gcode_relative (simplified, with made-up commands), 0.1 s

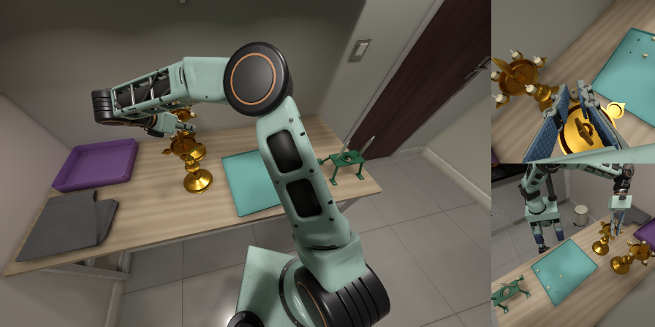R 446 479 1089, 69 -15 -71, -21 -98 0, 17. Base. Camera -6 151 1503, 61 13 -78, 21 -98 0

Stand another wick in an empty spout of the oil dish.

G91 G1 X0.0 Y-0.1 Z-2.5 A0.0 B0.0 C0.2 S14.3
